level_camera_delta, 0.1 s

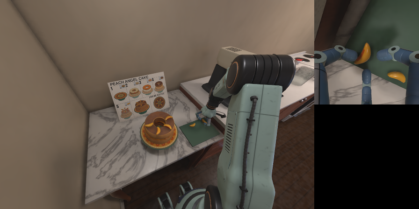R 344 626 472, 0 100 0, -90 0 -44, 38, tips 0 -26 133, 24 14 133, -24 14 133. Base. Camera 650, 0 69 72, 100 0 0

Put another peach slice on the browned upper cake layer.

R502514500500500500482t500510500i490494500m510494500 B500500500
